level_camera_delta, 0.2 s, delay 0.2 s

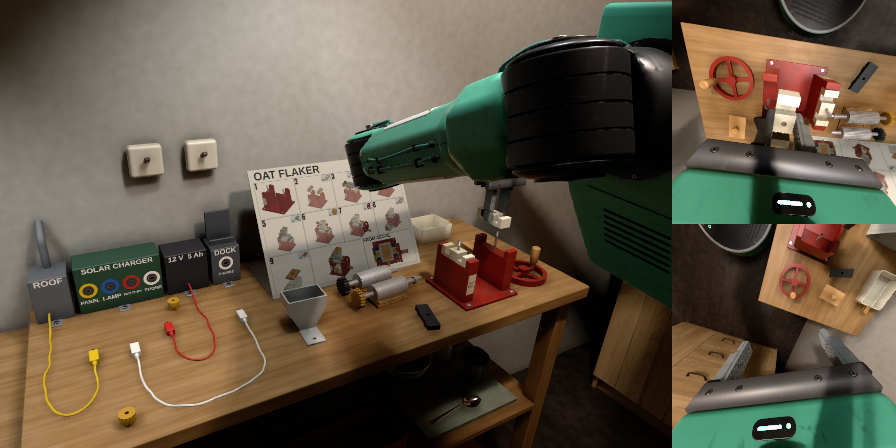R 582 254 1103, 0 100 0, -86 0 52, 100. L 380 405 1011, 0 100 -1, -90 -1 -44, 27. Base. Camera 1447, 1 40 92, 100 -3 0

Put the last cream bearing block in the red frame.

R499500500500500500500 L526514518501495500490 B500500500
